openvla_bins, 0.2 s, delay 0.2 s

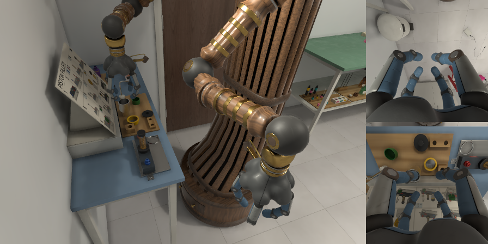R -264 -131 1008, -2 78 62, -44 55 -71, 69, tips 0 -44 179, 44 0 179, 0 44 179, -44 0 179. L 206 242 641, -1 76 65, 49 -56 67, 40, tips 0 30 179, 30 0 179, 0 -30 179, -30 0 179. Base. Camera 1514, 2 -77 -63

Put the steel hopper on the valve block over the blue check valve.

124 126 139 128 128 128 90 128 128 128 128 128 128 128 128 128 128 128 128 128 128 128 128 128 128 53 128 128 128 128 128 128 128 128 128 128 128 128 128 128 128
